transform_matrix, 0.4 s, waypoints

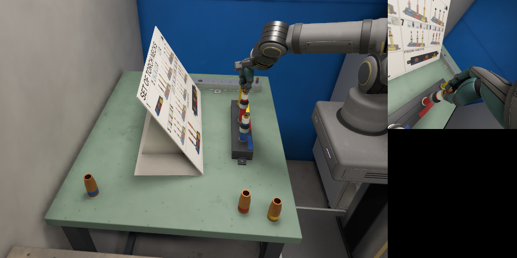R 422 3 171, 0 0 -100, 25 -97 0, 6, tips 13 29 104, 20 47 106, 5 49 105. Base. Camera 506 747 627, 7 -76 -64, -100 -9 0
matrix: 0.968 0.253 -0.002 0.422 0.253 -0.968 -0.002 0.003 -0.002 0.002 -1.000 0.171; gripper: 0.006; thumb: 0.013 0.029 0.104; index: 0.020 0.047 0.106; middle: 0.005 0.049 0.105
base: 0.000 0.000 0.000

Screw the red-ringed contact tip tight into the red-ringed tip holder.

matrix: 0.334 0.943 0.001 0.421 0.943 -0.334 -0.002 0.002 -0.002 0.002 -1.000 0.172; gripper: 0.016; thumb: 0.012 0.025 0.104; index: 0.020 0.053 0.106; middle: 0.005 0.053 0.105
